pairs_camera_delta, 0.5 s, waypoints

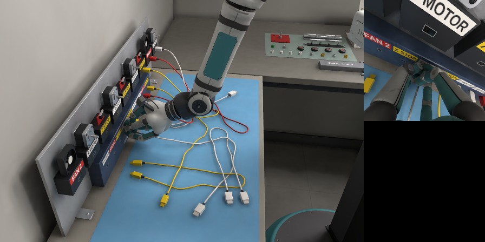R -162 20 1040, -86 31 41, 36 -21 91, 2, tips 0 -5 142, -14 4 127, 11 -7 138, 5 7 140, -10 -8 145. Camera 688, -1 -81 -59

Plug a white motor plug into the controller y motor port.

position x=-2 y=+3 z=+8 rotation rx=+0.2 ry=+0.4 rz=-0.1 grip=+17 thumb thumb_x=+0 thumb_y=-8 thumb_z=+4 index index_x=+50 index_y=-14 index_z=+27 middle middle_x=-2 middle_y=+19 middle_z=+9 ring ring_x=-23 ring_y=+10 ring_z=+10 little little_x=-2 little_y=+5 little_z=+2
